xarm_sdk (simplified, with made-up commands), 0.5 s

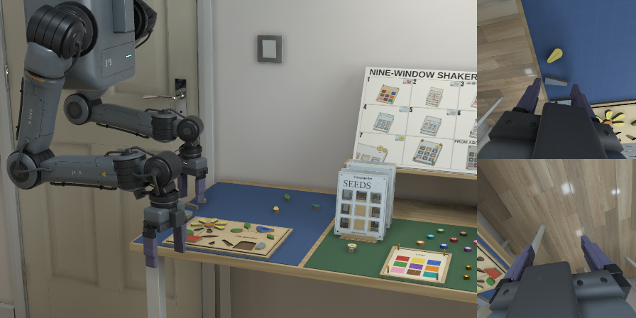R 300 -280 64, 0 0 -100, -34 -94 0, 94. L 204 233 38, 0 0 -100, 89 -46 0, 61. Base. Camera 835 -1777 720, -23 94 -26, 97 23 0
right.set_servo_cartesian([300.0, -280.2, 64.4, -179.9, 0.1, -19.7])
right.set_gripper_position(850)
left.set_servo_cartesian([204.1, 233.2, 38.2, -180.0, 0.2, 62.7])
left.set_gripper_position(549)
base.move(0.0, 0.0, 0.0)

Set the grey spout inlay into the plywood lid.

right.set_servo_cartesian([300.1, -280.3, 64.7, -179.8, 0.1, -19.7])
left.set_servo_cartesian([203.9, 233.7, 17.4, -179.9, 0.2, 63.0])
